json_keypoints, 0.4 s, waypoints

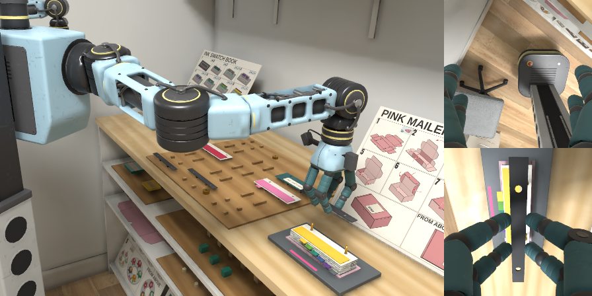R 140 -708 133, 0 1 -100, 82 -57 0, 13, tips 19 -14 131, 19 15 131, -19 15 131, -19 -14 131. L 416 222 237, 0 0 -100, 0 -100 0, 112, tips 19 66 131, 19 -66 131, -19 -66 131, -19 66 131. Base. Camera -647 -794 538, 86 35 -36, 39 -92 4
{"right": {"points": [140.2, -708.4, 252.5, 126.7, -698.2, 132.6, 153.7, -717.1, 132.5], "thumb": [18.6, -14.0, 130.8], "index": [18.6, 15.2, 130.8], "middle": [-18.6, 14.8, 130.5], "ring": [-18.6, -14.4, 130.5]}, "left": {"points": [416.5, 221.9, 356.8, 416.2, 156.1, 236.8, 416.1, 287.8, 236.9], "thumb": [18.6, 66.1, 131.0], "index": [18.6, -66.1, 131.0], "middle": [-18.6, -66.1, 131.0], "ring": [-18.6, 66.1, 131.0]}, "base": [0.0, 0.0, 0.000]}

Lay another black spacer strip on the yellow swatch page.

{"right": {"points": [142.5, -707.4, 199.7, 133.7, -701.2, 79.8, 150.1, -712.5, 79.6], "thumb": [18.6, -11.9, 130.2], "index": [18.6, 11.6, 129.8], "middle": [-18.6, 11.3, 129.6], "ring": [-18.6, -11.6, 129.8]}, "left": {"points": [416.0, 221.9, 357.0, 415.9, 156.0, 237.0, 415.8, 287.7, 237.0]}, "base": [0.5, 0.2, 0.000]}
